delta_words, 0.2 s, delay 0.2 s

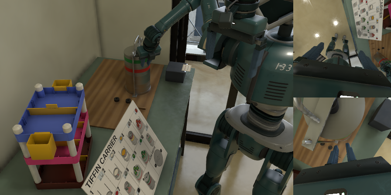R -12 692 1225, -17 92 36, 90 -1 44, 24. L 199 329 583, 0 100 0, -67 0 74, 110. Base. Camera 916, 0 60 80, 100 1 0

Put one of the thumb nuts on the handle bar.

R left 1 down 23 away 2 tipaway 4 tipleft 2 L right 0 B500500500
